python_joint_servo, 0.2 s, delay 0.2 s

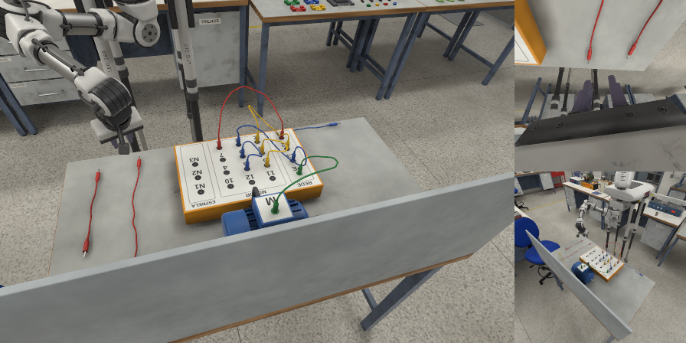R joints 58 110 -97 102 119 -103 20, 650 -97 149, -41 -13 -90, 34 -94 -2, 30. Torso joints 604. Base. Camera 1361 56 746, -63 23 -74, 29 96 5
arm.servo_j([1.021, 1.927, -1.695, 1.773, 2.068, -1.799, 0.353])
arm.gripper.move(0.030)
torso.move(0.604)
base.move(0.000, 0.000, 0.000)

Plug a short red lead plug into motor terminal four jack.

arm.servo_j([0.935, 1.841, -1.968, 1.424, 2.177, -1.945, 0.335])
